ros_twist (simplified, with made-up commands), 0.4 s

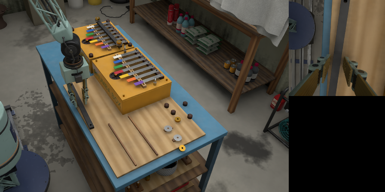R 491 -151 45, 0 0 -100, 100 -7 0, 38. Base. Camera 206 -1215 1072, 39 62 -68, 86 -51 3

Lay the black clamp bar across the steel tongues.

twist: {linear: {x: 0.000, y: -0.001, z: -0.011}, angular: {x: 0.00, y: 0.00, z: 0.00}}
gripper: {position: 0.017}
cmd_vel: {linear: {x: 0.000, y: 0.000}, angular: {z: 0.000}}
